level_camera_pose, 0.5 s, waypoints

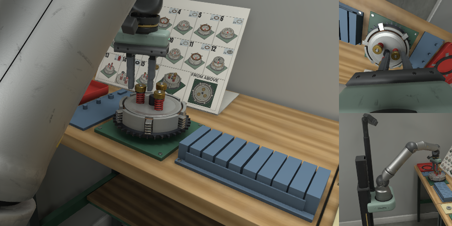R -45 265 700, 0 100 0, -99 0 13, 32. Camera 372, 3 43 90, 100 -7 0
R489566425500600500401500513032

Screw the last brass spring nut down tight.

R489566425500600500400500509000
